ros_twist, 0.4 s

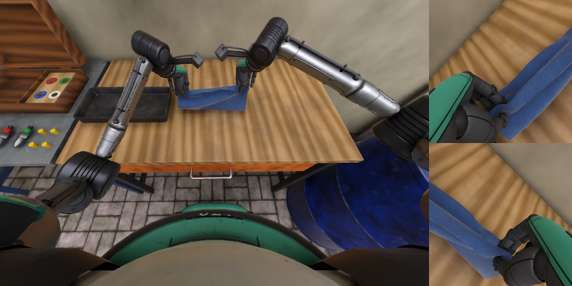R 545 -96 915, -11 -1 -99, 99 11 -11, 0, tips 14 46 121, 19 59 125, 4 58 124, -13 53 122, -28 56 109. L 542 118 897, -12 1 -99, -98 12 12, 0, tips 15 -47 121, 23 -58 125, 5 -57 124, -12 -54 122, -28 -56 109. Base. Head 0 54. Camera 121 0 1285, 48 0 -88, 0 -100 0

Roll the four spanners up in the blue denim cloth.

right_twist: {linear: {x: 0.065, y: -0.003, z: -0.005}, angular: {x: 0.00, y: 0.03, z: 0.00}}
right_gripper: {position: 0.000}
right_thumb: {thumb_x: 0.000, thumb_y: 0.000, thumb_z: 0.000}
right_index: {index_x: 0.000, index_y: 0.000, index_z: 0.000}
right_middle: {middle_x: 0.000, middle_y: 0.000, middle_z: 0.000}
right_ring: {ring_x: 0.000, ring_y: 0.000, ring_z: 0.000}
right_little: {little_x: 0.000, little_y: 0.000, little_z: 0.000}
left_twist: {linear: {x: 0.051, y: -0.004, z: -0.005}, angular: {x: 0.00, y: 0.03, z: 0.02}}
left_gripper: {position: 0.000}
left_thumb: {thumb_x: 0.000, thumb_y: 0.000, thumb_z: 0.000}
left_index: {index_x: 0.000, index_y: 0.000, index_z: 0.000}
left_middle: {middle_x: 0.000, middle_y: 0.000, middle_z: 0.000}
left_ring: {ring_x: 0.000, ring_y: 0.000, ring_z: 0.000}
left_little: {little_x: 0.000, little_y: 0.000, little_z: 0.000}
cmd_vel: {linear: {x: 0.000, y: 0.000}, angular: {z: 0.000}}
head: {pan: 0.00, tilt: 0.00}
